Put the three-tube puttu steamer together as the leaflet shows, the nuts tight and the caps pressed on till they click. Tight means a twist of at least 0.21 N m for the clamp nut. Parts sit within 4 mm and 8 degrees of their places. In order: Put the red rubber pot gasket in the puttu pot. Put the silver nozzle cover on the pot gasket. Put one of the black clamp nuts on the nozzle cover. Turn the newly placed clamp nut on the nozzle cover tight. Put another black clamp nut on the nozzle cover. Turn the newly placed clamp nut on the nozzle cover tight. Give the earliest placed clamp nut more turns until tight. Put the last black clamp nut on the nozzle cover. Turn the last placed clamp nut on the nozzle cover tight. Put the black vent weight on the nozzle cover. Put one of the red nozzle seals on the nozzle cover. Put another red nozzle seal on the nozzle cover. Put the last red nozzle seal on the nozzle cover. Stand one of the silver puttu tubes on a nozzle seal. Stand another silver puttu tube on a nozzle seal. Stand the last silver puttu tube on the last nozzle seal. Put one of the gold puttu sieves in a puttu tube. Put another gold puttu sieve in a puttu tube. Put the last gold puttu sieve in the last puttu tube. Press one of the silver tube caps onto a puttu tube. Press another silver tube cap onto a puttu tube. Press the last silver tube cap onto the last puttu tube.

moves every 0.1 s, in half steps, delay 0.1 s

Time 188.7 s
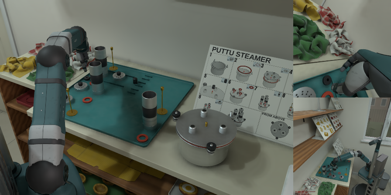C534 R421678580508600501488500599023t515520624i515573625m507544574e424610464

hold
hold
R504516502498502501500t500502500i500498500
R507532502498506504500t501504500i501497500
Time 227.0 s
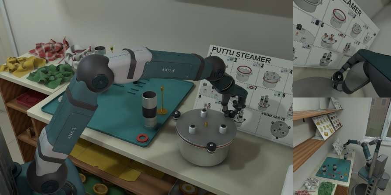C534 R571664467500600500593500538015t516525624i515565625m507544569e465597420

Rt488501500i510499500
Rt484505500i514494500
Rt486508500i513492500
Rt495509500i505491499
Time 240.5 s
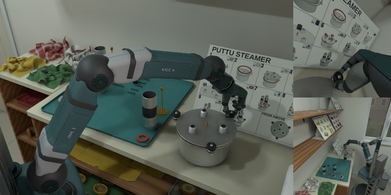C534 R571664467500600500593500538013t512526625i515565625m507544569e464597420

Rt499497500i502504500
Rt493499500i508501500
Rt487504500i513496500
Rt486508500i514493500
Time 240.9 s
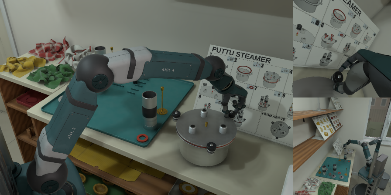C534 R571664467500600500593500537018t509524625i521569625m507544569e464597420

Rt490509500i508492500
Rt500511500i500490499
Rt509514498i493486496
Rt513515498i492485495
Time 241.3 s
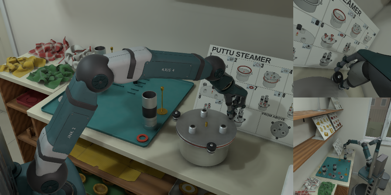C534 R571664467500600500593500537002t499534625i530559625m507544569e464597420

Rt514509499i493489496
Rt514509499
Rt514509498
Rt515511497i494488495
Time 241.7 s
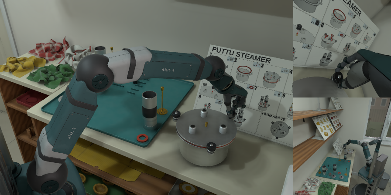C534 R571664467500600500593500538003t502533625i527559625m507544569e464597420

Rt515512496i493488494
Rt515513496i493488494
Rt515515495
Rt515516495i496486495
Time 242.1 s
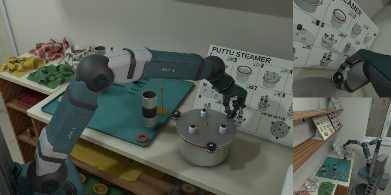C534 R571664467500600500593500538009t505530624i520562625m507544569e464597420

hold
Rt508498500i497503500
R500498497t506495500i499506500
Rt503496500i500506500
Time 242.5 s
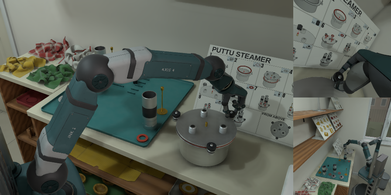C534 R571664467500600500593500538012t510527624i516564625m507544569e464597420

Rt496498500i505503500
Rt489502500i511499500
Rt485506500i514494500
Rt488508500i512493500
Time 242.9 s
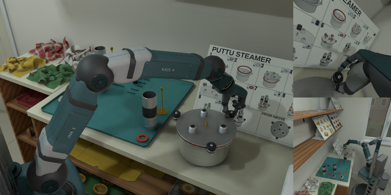C534 R571664467500600500593500538017t506524624i524568625m507544569e464597420

Rt497510500i504491499
Rt507513499i496487497
Rt512516498i491484495
Rt514509499i493488496
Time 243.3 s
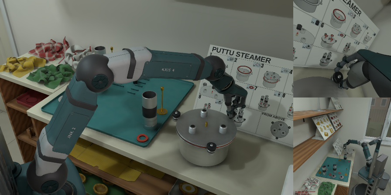C534 R571664467500600500593500537001t501535624i530558624m507544569e464597420

Ri493489496
Rt514509499
Rt514510498
Ri494489495
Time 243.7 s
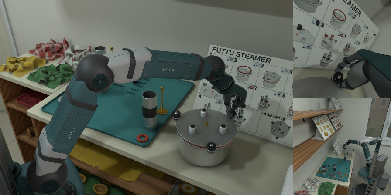C534 R571664467500600500593500538003t501534624i527559625m507544569e464597420

Rt515511497
Rt516512497i494488495
Ri494488495
Rt516513497
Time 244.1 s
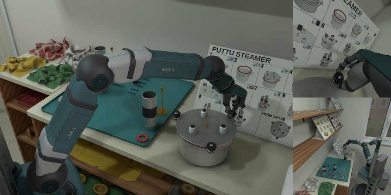C534 R571664468500600500593500538006t502532624i523560625m507544569e464597420

Rt507497501i497503500
Rt506495501i500505500
Rt505494501i501506500
Rt501497500i503503500
